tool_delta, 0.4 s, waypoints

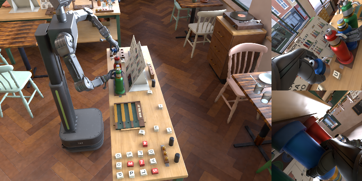R -158 1201 1569, 99 0 11, -11 0 99, 64, tips 12 2 104, 18 79 105, 3 79 105, -11 79 102, -23 80 90. L -205 1093 1794, 0 100 0, -94 0 34, 40, tips 13 -11 105, 20 -64 105, 5 -64 106, -8 -34 48, -18 -34 43. Base. Camera 1312, 0 66 75, 100 1 0

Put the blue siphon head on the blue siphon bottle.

R500500500500500500485t500525499i500488500m500494499r500496501l501499501 L596440421500500515485t502476495i499512498m500512497r500500501l500500500 B500500500
